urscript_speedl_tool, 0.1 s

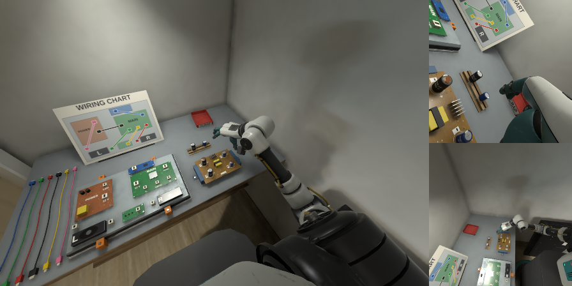R 53 486 477, -8 95 30, -84 -22 50, 96, tips 15 -12 123, 24 105 124, 6 106 125, -10 40 66, -21 39 60. Base. Head -25 45. Camera 636, 0 72 69, 100 -1 0

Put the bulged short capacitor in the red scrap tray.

speedl(in_tool([0.010, -0.003, 0.010, 0.00, 0.00, 0.00]), a=5)
rq_move(0)
set_thumb([0.000, 0.000, 0.000])
set_index([0.000, 0.000, 0.000])
set_middle([0.000, 0.000, 0.000])
set_ring([0.000, 0.000, 0.000])
set_little([0.000, 0.000, 0.000])
set_base([0.000, 0.000, 0.00])
set_head([0.00, 0.00])
